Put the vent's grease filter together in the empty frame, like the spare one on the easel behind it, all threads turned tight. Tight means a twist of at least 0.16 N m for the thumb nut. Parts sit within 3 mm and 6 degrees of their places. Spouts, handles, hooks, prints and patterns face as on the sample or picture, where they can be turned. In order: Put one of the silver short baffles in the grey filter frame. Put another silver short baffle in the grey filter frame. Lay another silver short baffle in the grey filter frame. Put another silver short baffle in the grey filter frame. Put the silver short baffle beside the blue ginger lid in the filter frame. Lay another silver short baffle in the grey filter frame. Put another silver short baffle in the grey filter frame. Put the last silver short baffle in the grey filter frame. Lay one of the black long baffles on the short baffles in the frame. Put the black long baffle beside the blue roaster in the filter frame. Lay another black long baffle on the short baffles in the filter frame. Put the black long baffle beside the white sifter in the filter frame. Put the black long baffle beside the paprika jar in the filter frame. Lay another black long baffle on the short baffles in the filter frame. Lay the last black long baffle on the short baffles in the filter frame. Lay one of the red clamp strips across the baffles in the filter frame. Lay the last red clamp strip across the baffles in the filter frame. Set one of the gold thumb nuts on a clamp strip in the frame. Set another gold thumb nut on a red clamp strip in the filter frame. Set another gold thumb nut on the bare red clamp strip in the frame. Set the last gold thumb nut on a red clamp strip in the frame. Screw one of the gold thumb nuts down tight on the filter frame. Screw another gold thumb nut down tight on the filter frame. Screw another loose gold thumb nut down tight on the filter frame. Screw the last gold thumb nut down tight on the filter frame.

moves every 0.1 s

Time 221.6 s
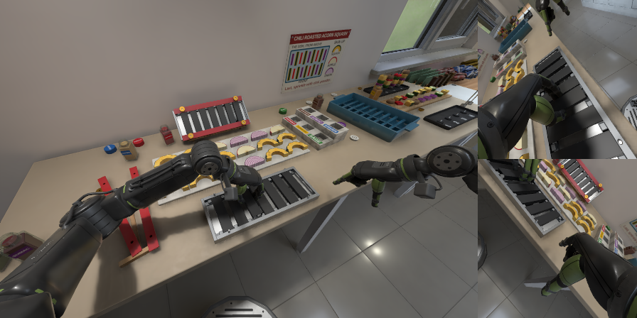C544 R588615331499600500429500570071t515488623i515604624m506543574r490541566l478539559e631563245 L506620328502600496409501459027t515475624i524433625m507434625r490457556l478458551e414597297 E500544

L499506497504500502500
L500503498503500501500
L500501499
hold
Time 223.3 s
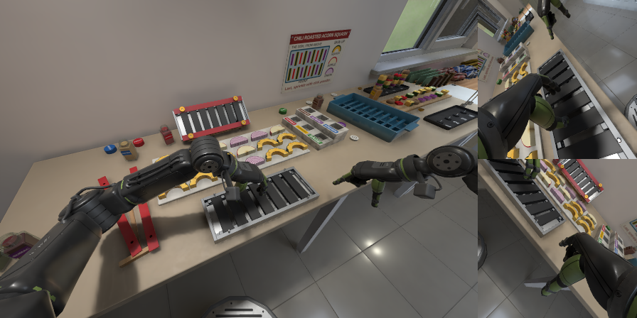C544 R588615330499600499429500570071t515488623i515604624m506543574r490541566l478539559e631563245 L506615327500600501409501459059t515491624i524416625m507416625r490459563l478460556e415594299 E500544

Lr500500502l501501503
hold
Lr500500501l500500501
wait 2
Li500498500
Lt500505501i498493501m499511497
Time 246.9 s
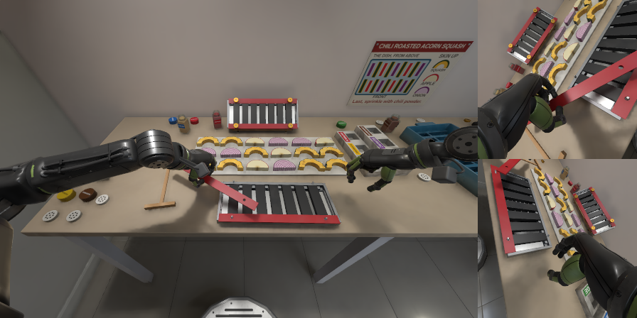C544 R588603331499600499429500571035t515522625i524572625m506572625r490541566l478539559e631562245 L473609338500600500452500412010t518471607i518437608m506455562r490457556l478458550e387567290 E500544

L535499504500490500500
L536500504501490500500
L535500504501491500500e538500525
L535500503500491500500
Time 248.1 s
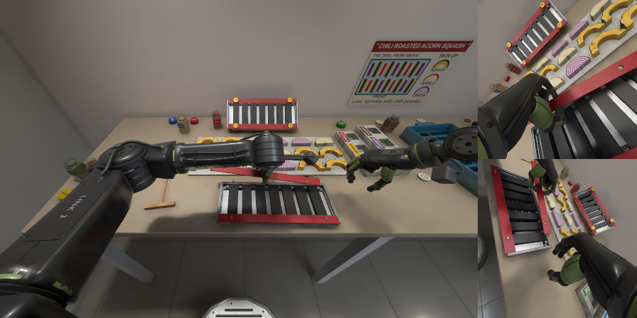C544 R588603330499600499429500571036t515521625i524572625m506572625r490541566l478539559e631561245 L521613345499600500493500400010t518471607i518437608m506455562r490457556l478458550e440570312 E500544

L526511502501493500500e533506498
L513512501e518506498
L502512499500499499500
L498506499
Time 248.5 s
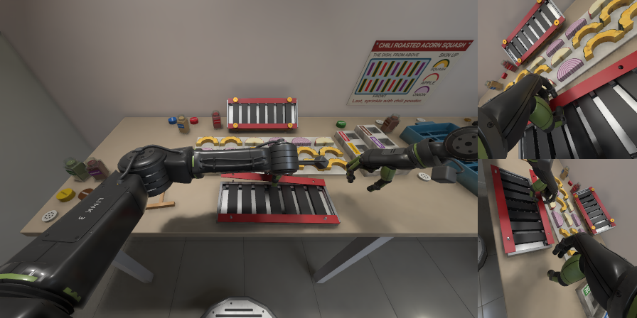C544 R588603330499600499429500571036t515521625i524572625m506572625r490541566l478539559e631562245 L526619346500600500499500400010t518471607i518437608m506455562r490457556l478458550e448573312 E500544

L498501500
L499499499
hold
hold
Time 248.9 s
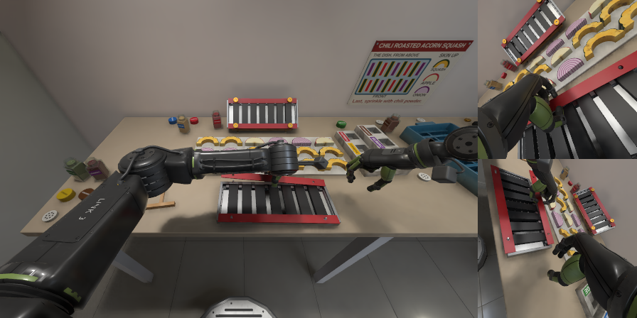C544 R588603330499600499429500571036t515521625i524572625m506572625r490541566l478539559e631562245 L526619346500600500498500400010t518471607i518437608m506455562r490457556l478458550e448573312 E500544

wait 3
L498499499
hold
L498498499
hold
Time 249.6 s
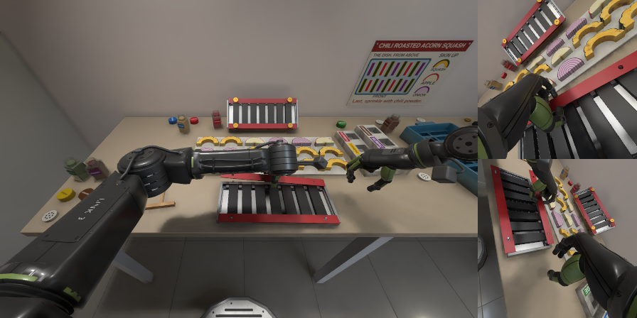C544 R588603330499600499429500571036t515521625i524572625m506572625r490541566l478539559e631562245 L526619346500600500498500400010t518471607i518437608m506455562r490457556l478458550e448573312 E500544

hold
L499499499
L499499499498499499500
L500499499495499498500
L500499500494499498500
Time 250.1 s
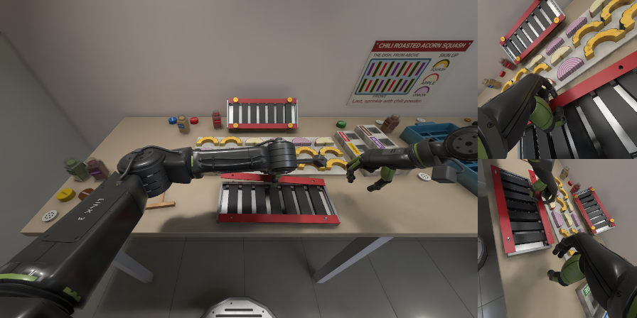C544 R588603330499600499429500571036t515521625i524572625m506572625r490541566l478539559e631562245 L526619346502600496499496400010t518471607i518437608m506455562r490457556l478458550e448573312 E500544

L499499500493499498500
L499501499494498498500
L499504499495498498500
L500504499496499498500
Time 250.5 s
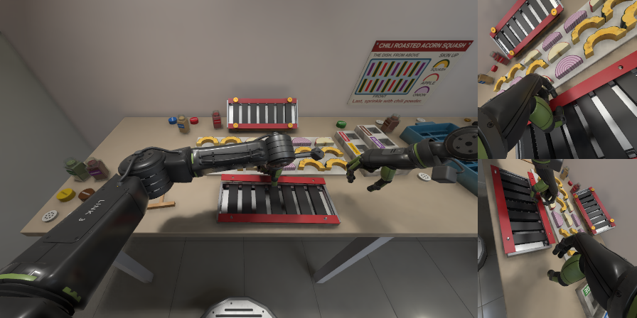C544 R588603330499600499429500571036t515521625i524572625m506572625r490541566l478539559e631562245 L526620345505599487501487401010t518471607i518437608m506455562r490457556l478458550e448575311 E500544

L499504500
L499504499
L499503498
L499502498
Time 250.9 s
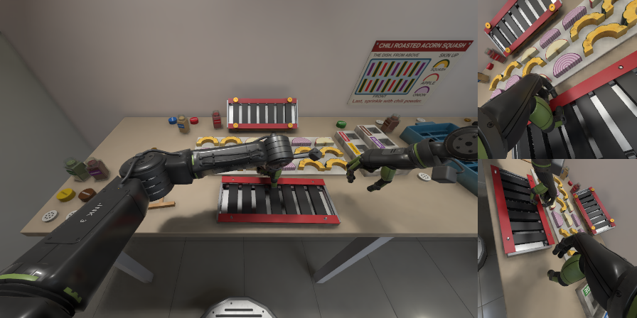C544 R588603330499600499429500571036t515521625i524572625m506572625r490541566l478539559e631562245 L526622345505599485502485401010t518471607i518437608m506455562r490457556l478458550e448576311 E500544

L499502499
L499501501
L499500500
L499500498499500499500
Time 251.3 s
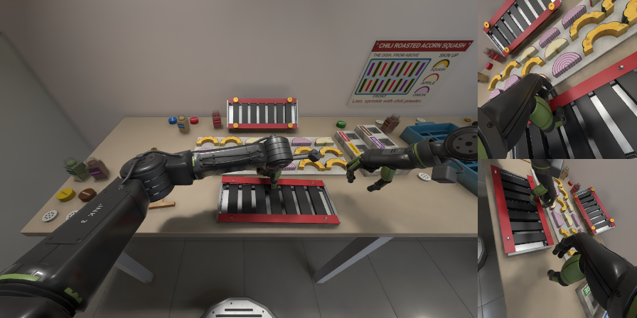C544 R588603330499600499429500571036t515521625i524572625m506572625r490541566l478539559e631562245 L526623346505599486501485401010t518471607i518437608m506455562r490457556l478458550e448577311 E500544

L499502498
L499502499500500499500
hold
L498499499
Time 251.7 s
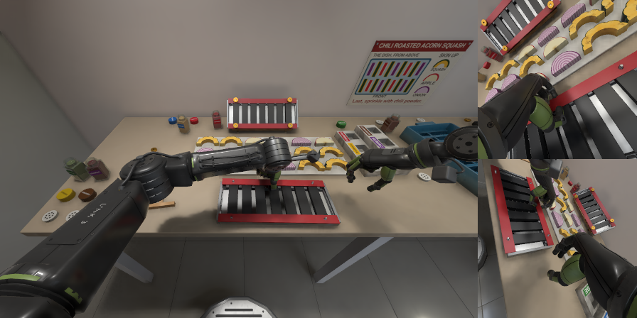C544 R588603330499600499429500571036t515521625i524572625m506572625r490541566l478539559e631562245 L526624345507599485501485401010t518471607i518437608m506455562r490457556l478458550e447577311 E500544

hold
L499499499
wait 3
L500499499
hold
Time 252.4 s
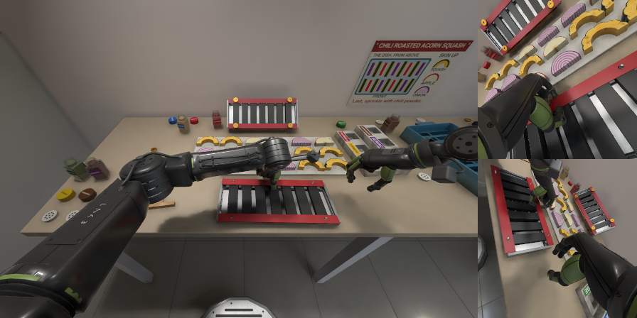C544 R588603330499600499429500571036t515521625i524572625m506572625r490541566l478539559e631562245 L526625345507599485501485401010t518471607i518437608m506455562r490457556l478458550e448578311 E500544

hold
Lt501493496
L499498499t500496498i500503499
L499497499t500501500i500499500
Lt500503500i500498500
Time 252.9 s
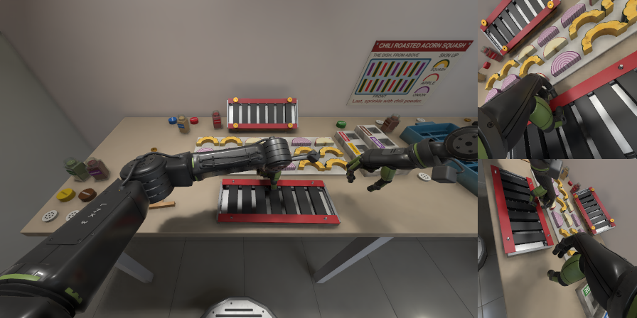C544 R588603330499600499429500571036t515521625i524572625m506572625r490541566l478539559e631562245 L526624345507599485501485401012t518472607i518435608m506455562r490457556l478458550e448578311 E500544

L499495499t500505501i500496500
L499488499t499508500i499491500m500501503r500502502l500501502
L499480499t499504499i499494499m500501506r500502504l501502505
L499475499t498511503i498486505m500500507r500502507l500501504e501485503
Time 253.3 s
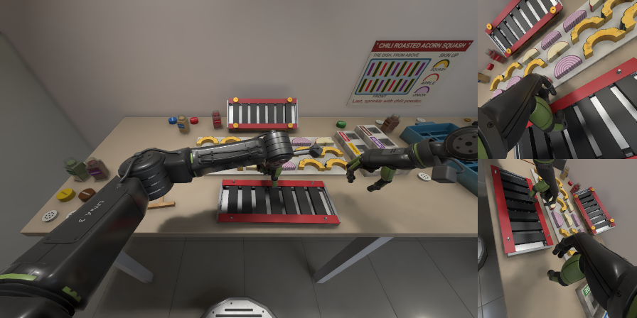C544 R588603330499600499429500571036t515521625i524572625m506572625r490541566l478539559e631562245 L526618345507599485501485401022t517479607i517428608m506456567r490459559l478460554e448575311 E500544

L499473499t497511507i498488508m500500506l501501506e501484503
L499478499m500500506r500500503e502488502
L499486499i500497503r500500502l501501503
L499493499t499502502i500499501r500500502l500500502
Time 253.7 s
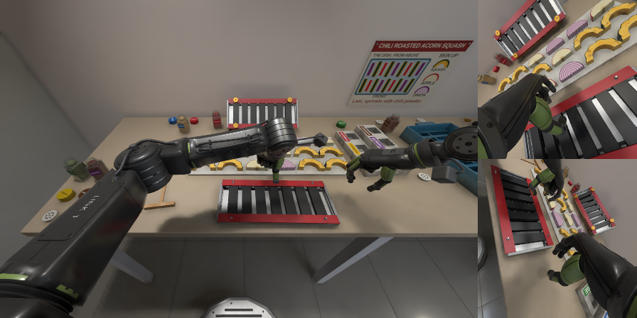C544 R588603330499600499429500571036t515521625i524572625m506572625r490541566l478539559e631562245 L526611345507599485501485401039t514490614i515416616m506456574r490459564l479461559e448570312 E500544

Lt501501501
Lr500500501
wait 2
Lt500502503i501497503m500500505
Lt501508507i503490507m499495523
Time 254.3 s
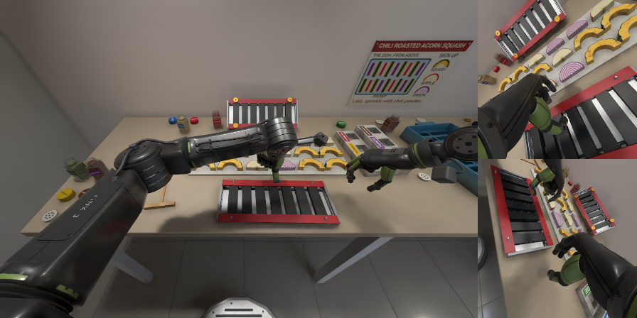C544 R588603330499600499429500571036t515521625i524572625m506572625r490541566l478539559e631562245 L526611345507599485501485401042t515492617i516413619m506457578r490459565l479461560e448570312 E500544

Lt500515508i504487508m498472544
Lt496517504i506487504m498446542
Lt501511501i506493501m499450523
Lt501506499i504494499m503466505
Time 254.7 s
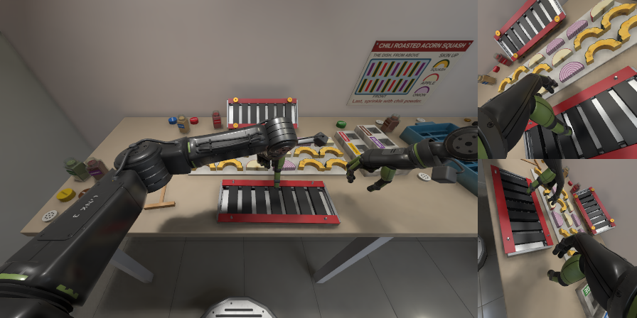C544 R588603330499600499429500571036t515521625i524572625m506572625r490541566l478539559e631562245 L526611345507599485501485401095t515510623i523397625m504404625r490459565l479461560e448570312 E500544

Lm502485500
hold
L497498500t500492501i500505501m501506500
L488494504501499500500t500482501i500516501m500512500
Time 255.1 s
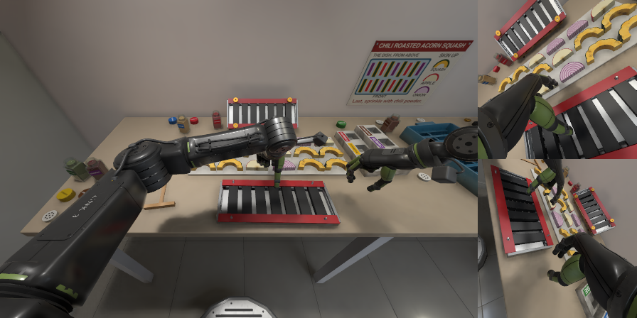C544 R588603330499600499429500571036t515521625i524572625m506572625r490541566l478539559e631562245 L526610346507599485501485401093t515507624i523398625m506399625r490459565l479461560e448570312 E500544

L476491509501498500500t500483501i500515501m500512500
L459490515501496500500t500486500i500512500m500512500
L445492520502495501500t500485500i500512500m500512500
L439494523502495501500t500486500i500512500m500512500e456495496
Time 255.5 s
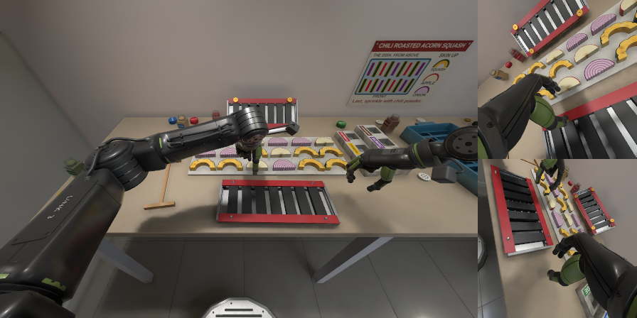C544 R588603330499600499429500571036t515521625i524572625m506572625r490541566l478539559e631562245 L506607354507599488508488401054t515486624i523418625m506415625r490459565l479461560e434569312 E500544

L438495523502495501500t500495500i500512500m500512500e456495493
L439496523502495501500t500498500i500505500m500511500e458498490
L438498523502494502500t500498500i500504500m500505500e460497488
L438498524502494502500m500503500
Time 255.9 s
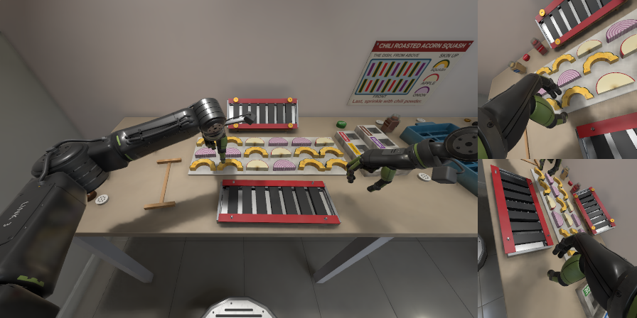C544 R588603330499600499429500571036t515521625i524572625m506572625r490541566l478539559e631562245 L480606364506599491516491402039t515481624i523426625m506426625r490459565l479461560e415567308 E500544

L437498524502495501500t500501500i500501500m500501500
L438499523502495501500t500497500i500503500m500503500l500500499
L438500524503494502500t500498500i500501500m500501500l501500500
L439501524503494502500t500495500i500502500m500502500
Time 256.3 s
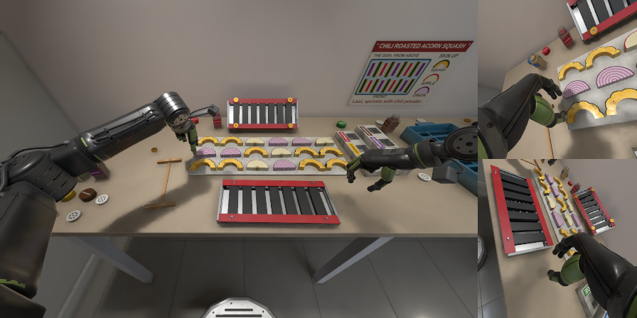C544 R588603330499600499429500571036t515521625i524572625m506572625r490541566l478539559e631562245 L453606375504600495525494403035t515479624i523428625m506429625r490459565l479461559e402567301 E500544

L438502523502494502500t499500500i500499500m500499500e481496488
L438503523502495502500
L438504523502495501500t500501500
L439508522502494501500
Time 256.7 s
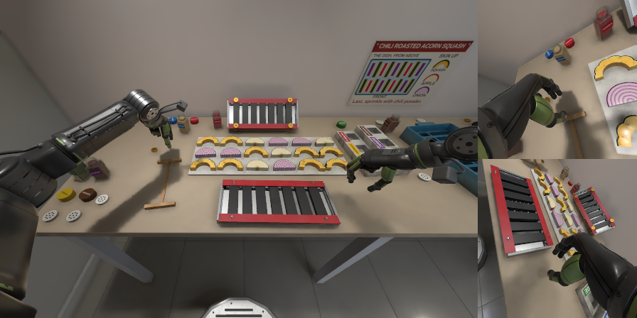C544 R588603330499600499429500571036t515521625i524572625m506572625r490541566l478539559e631562245 L425608386503600497532497405036t515478624i523428625m506428625r490459566l479461560e395567297 E500544

L442509522503494502500
L450512519502495502500
L460514514502497502500
L476515508502498501500
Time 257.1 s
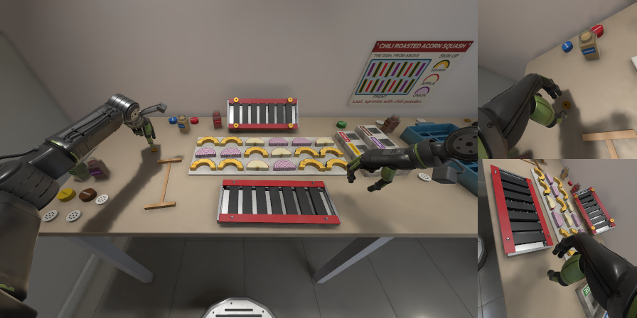C544 R588603330499600499429500571036t515521625i524572625m506572625r490541566l478539559e632561245 L405614394501600500538500408036t515478624i523428625m506428625r490459566l479461560e395569296 E500544

L490513503
L498508500e502501502
L500503499
hold
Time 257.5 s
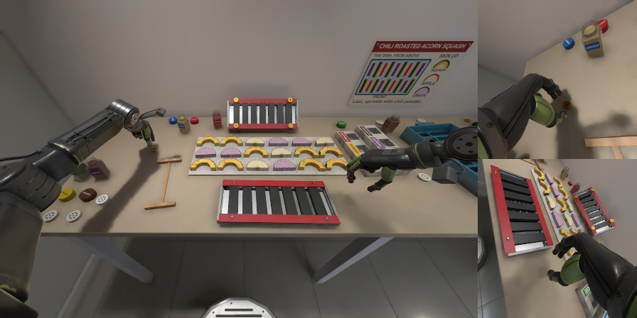C544 R588603330499600499429500571036t515521625i524572625m506572625r490541566l478539559e631561245 L404617395501600501539500408036t515478624i523428625m506428625r490459566l479461560e396570296 E500544

hold
hold
L499506501499500501500
L499512502
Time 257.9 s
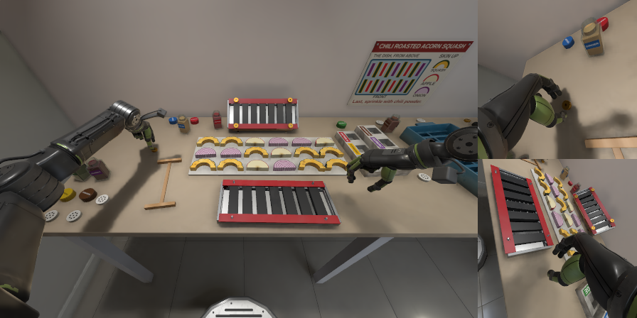C544 R588603330499600499429500571036t515521625i524572625m506572625r490541566l478539559e631561245 L404619395500600500539500408036t515478624i523428625m506428625r490459566l479461560e396570297 E500544

L500514502
L500513501t500495500i500505500m500505500
L500512499
L500509498t500496500i500505500m500505500
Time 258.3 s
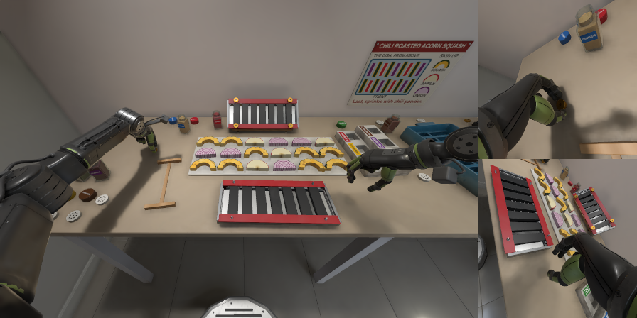C544 R588603330499600499429500571036t515521625i524572625m506572625r490541566l478539559e631561245 L404625396500600499539500408027t515474624i523432625m506432625r490459566l479461560e398573298 E500544

L499504499t500496500i500505500m500505500
L499501499t500496500i500505500m500505500
Lt500496500i500505500m500505500
L500500499t500501500i500505500m501500500
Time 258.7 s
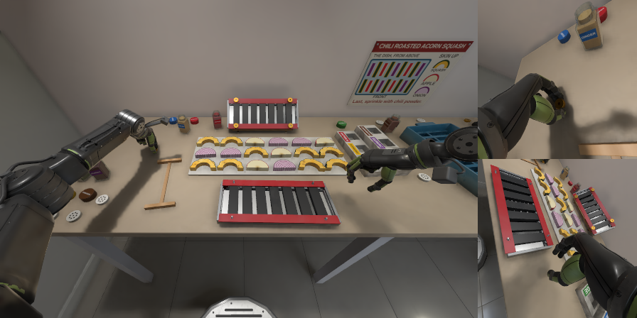C544 R588603330499600499429500571036t515521625i524572625m506572625r490541566l478539559e631561245 L404626396500600500539500408020t515472625i524437626m506437626r490459566l479461560e398574298 E500544

Lt500497499i500502499m500501499
Lt501490497i500503498m500504498r500500499l500500498
Lt501488497r500500497
Li499504499l500500497
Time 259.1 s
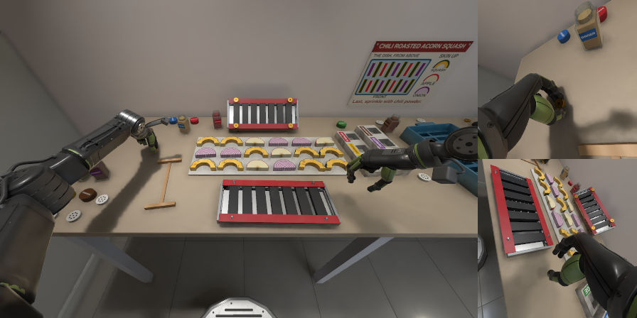C544 R588603330499600499429500571036t515521625i524572625m506572625r490541566l478539559e631562245 L404626396500600500539500408018t515471624i524437625m506437625r490459564l479461558e399574298 E500544

L499497498t501491498m500505498r500500497
L499489498r500500497l501500497
L499479499t501491498i499505499r500500497
L500467500
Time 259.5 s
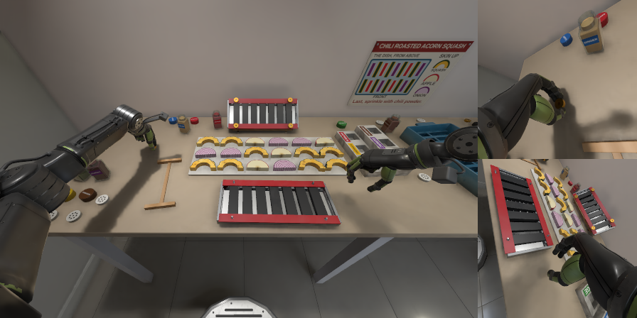C544 R588603330499600499429500571036t515521625i524572625m506572625r490541566l478539559e632562244 L404620396500600500539500408018t515471624i524437625m507437625r490460560l479461555e398572297 E500544

L500461500t501490497r500499497l500500498
L500462499t501489497l500500498
L500469499i499505498r500499498l500499498e500484502
L499478499i499506498m499506498r499499498
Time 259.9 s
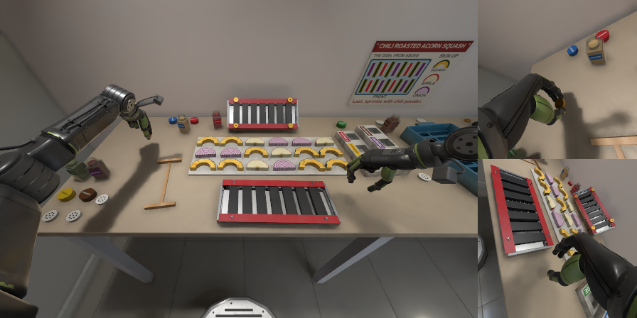C544 R588603330499600499429500571036t515521625i524572625m506572625r490541566l478539559e631561245 L404606396500600500539500408018t516470624i524437625m507437625r490459557l479460552e397565298 E500544

L499485499l500499499
L499493499t501489497r499499499l500499499
Lr500499499
Ll500499499
L500499499
hold
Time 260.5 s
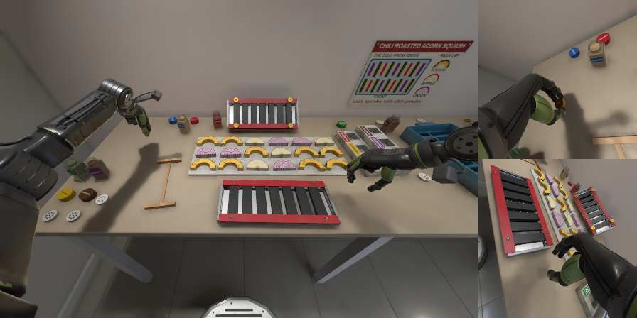C544 R588603330499600499429500571036t515521625i524572625m506572625r490541566l478539559e631561245 L404603396500600500539500408018t516470624i524438625m506437625r490457556l478458551e397563298 E500544

B500498500
B500494500
B501489500
B501485500
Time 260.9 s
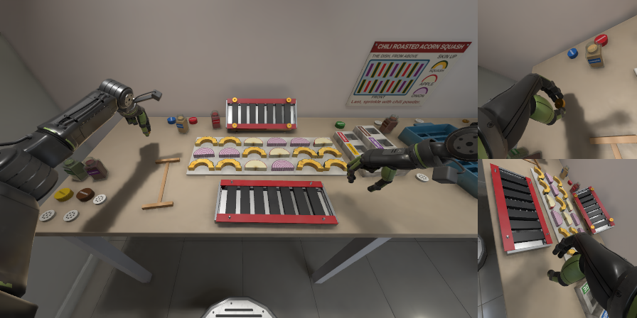C544 R588603330499600500429500571036t515521625i524572625m506572625r490541566l478539559e632562245 L404603396500600500539500408018t516470624i524438625m506437625r490457556l478458551e397563299 E500544

B501481499
B501477499
B502473500
B502468500
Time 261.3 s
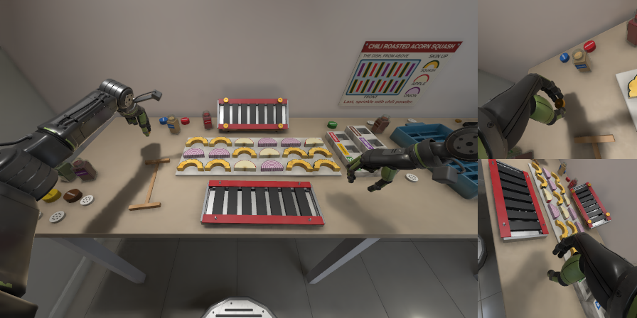C544 R588603330499600499429500571036t515521625i524572625m506572625r490541566l478539559e630561245 L404603396500600500539500408018t516470624i524438625m506437625r490457556l478458551e396563299 E500544

B502465499
B502461499
B502458499
B503455500
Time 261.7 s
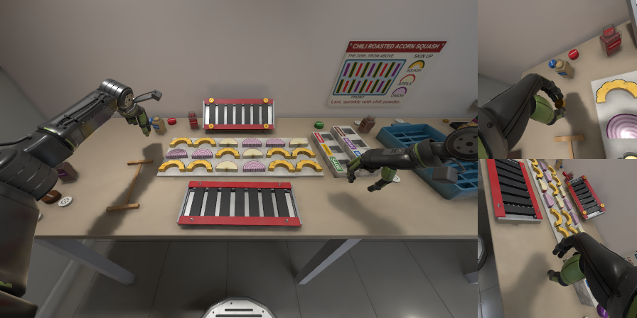C544 R588603330499600499429500571036t515521625i524572625m506572625r490541566l478539559e629561244 L404603396500600500539500408018t516470624i524438625m506437625r490457556l478458551e395563298 E500544

B503452499
B503448499
B503446499
B503444499
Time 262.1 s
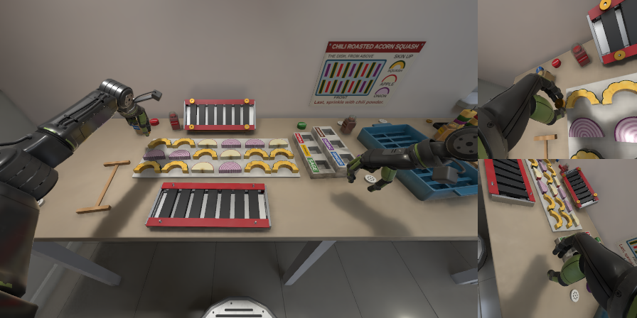C544 R588603330499600499429500571036t515521625i524572625m506572625r490541566l478539559e629562244 L404603396500600500539500408018t516470624i524438625m506437625r490457556l478458551e394563298 E500544

B503442499
B504439499
B504437499
B504436499
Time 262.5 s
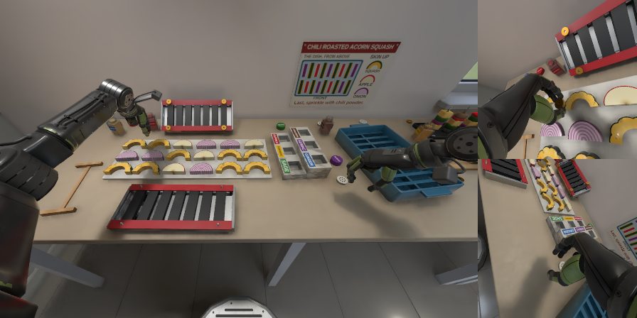C544 R588603330499600499429500571036t515521625i524572625m506572625r490541566l478539559e628561244 L404603396500600500539500408018t516470624i524438625m506437625r490457556l478458551e394563298 E500544

B503435499
B503434499
B504433499
B504433499
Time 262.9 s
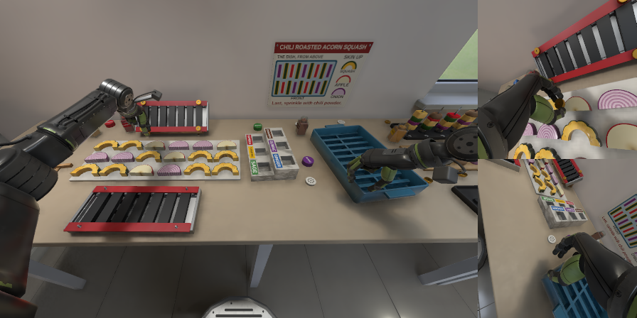C544 R588603330499600500429500571036t515521625i524572625m506572625r490541566l478539559e628561245 L404603396500600500539500408018t516470624i524438625m506437625r490457556l478458551e393563298 E500544

B504433499
B504433499
B504434499
B503435499
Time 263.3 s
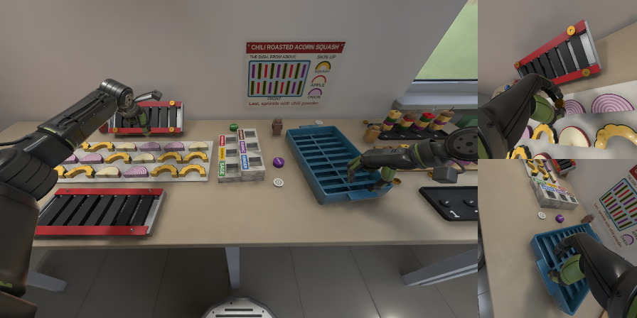C544 R588603330499600499429500571036t515521625i524572625m506572625r490541566l478539559e628561244 L404603396500600500539500408018t516470624i524438625m506437625r490457556l478458551e393563298 E500544

B503435499
B504437499
B504438499
Lt500489497m500505498 B503440499
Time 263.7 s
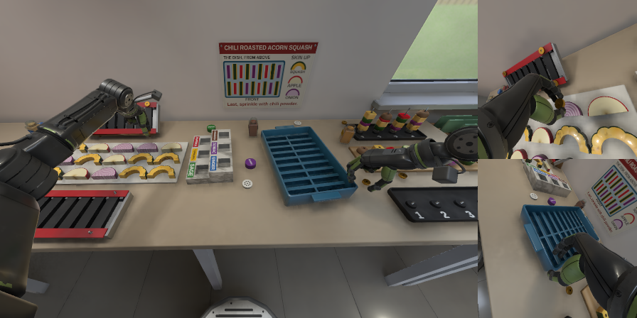C544 R588603330499600499429500571036t515521625i524572625m506572625r490541566l478539559e628561244 L404603396500600500539500408018t516470624i524438625m506437625r490457556l478458551e393563298 E500544

B503441499
B503444499
B503447499
B503450499
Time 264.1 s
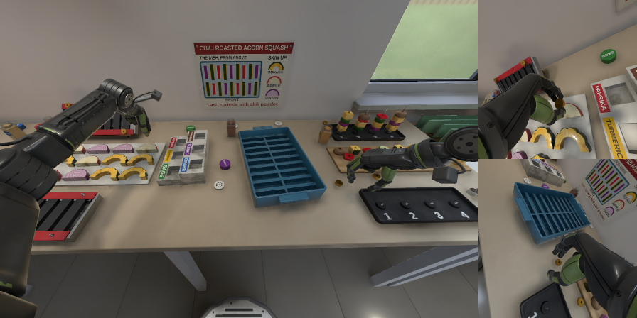C544 R588603330499600499429500571036t515521625i524572625m506572625r490541566l478539559e628561244 L404603396499600500539500408018t515470624i524438625m506437625r490457556l478458551e394563298 E500544

B503453499
B503456499
B502459499
Lt501488497i499507498 B502462500
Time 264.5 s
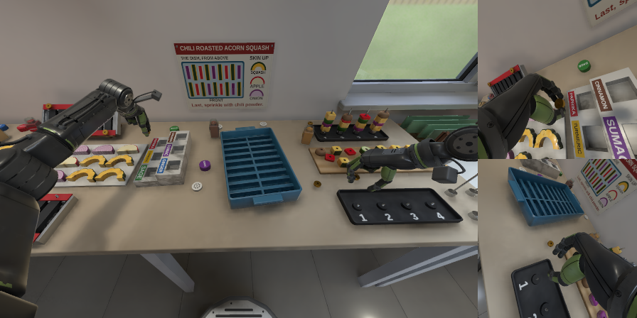C544 R588603330499600499429500571036t515521625i524572625m506572625r490541566l478539559e629561244 L404603396500600500539500408018t515470624i524438625m506437625r490457556l478458551e395563298 E500544

Lm500506498 B502466500
B502470499
B501474499
B501478500
